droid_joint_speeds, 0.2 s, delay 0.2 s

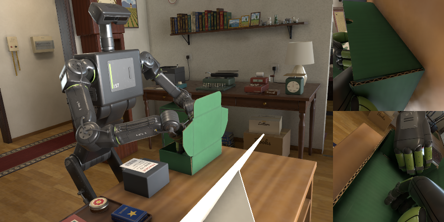R joints 42 23 -44 83 71 -77 -51, 480 -60 17, 0 1 -100, 5 100 1, 47, tips 14 16 124, 21 78 125, 4 78 125, -12 78 121, -28 80 110. L joints 24 36 -48 109 29 -42 -50, 502 90 24, 76 8 -65, -6 100 5, 17, tips 9 -22 122, 20 -52 122, 4 -55 122, -12 -58 122, -27 -60 109. Torso joints 420. Base. Camera 1060 -902 490, -60 76 -25, 79 60 -7

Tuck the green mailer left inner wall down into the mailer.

[0.00, 0.00, 0.00, 0.00, 0.00, 0.00, 0.00, 0.53, 0.000, 0.000, 0.000, 0.000, 0.000, 0.000, 0.000, 0.000, 0.000, 0.000, 0.000, 0.000, 0.000, 0.000, 0.000, 0.00, 0.00, 0.00, 0.00, 0.00, 0.00, 0.00, 0.78, 0.007, -0.022, 0.003, 0.000, 0.000, 0.000, 0.000, 0.000, 0.000, 0.000, 0.000, 0.000, 0.000, 0.000, 0.000, 0.000, 0.000, 0.000, 0.00]
